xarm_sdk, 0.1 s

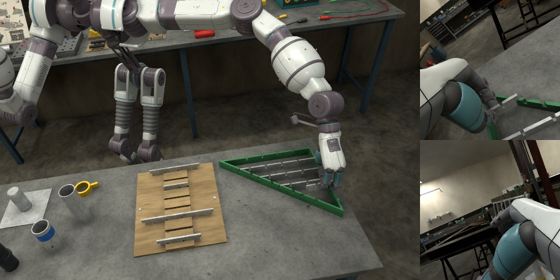R 659 30 487, 39 83 -41, 90 -24 38, 119, tips 21 -14 152, 30 130 154, 6 130 155. L 397 1061 65, 5 2 -100, -86 -51 -6, 0, tips 21 -48 153, 33 -68 154, 9 -68 154. Base. Camera 1122 1021 890, -66 -32 -68, -37 93 -8
right.set_servo_cartesian([659.0, 30.1, 487.5, 137.4, -56.2, 112.7])
right.set_gripper_position(850)
right.move_thumb(21.3, -13.6, 151.9)
right.move_index(29.9, 129.6, 153.6)
right.move_middle(5.7, 130.3, 154.5)
left.set_servo_cartesian([397.3, 1061.0, 65.5, -176.7, -0.3, -59.6])
left.set_gripper_position(0)
left.move_thumb(20.9, -47.7, 152.5)
left.move_index(33.0, -68.1, 154.0)
left.move_middle(8.5, -67.9, 153.7)
base.move(0.0, 0.0, 0.0)

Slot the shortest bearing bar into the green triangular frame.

right.set_servo_cartesian([658.9, 30.0, 487.5, 137.4, -56.2, 112.7])
right.move_thumb(21.2, -13.5, 151.9)
left.set_servo_cartesian([399.9, 1059.8, 65.5, -176.7, -0.3, -60.1])
left.move_thumb(22.2, -62.8, 147.5)
left.move_index(31.6, -60.2, 151.1)
left.move_middle(7.9, -60.3, 150.0)
base.move(-0.1, 0.0, 0.0)
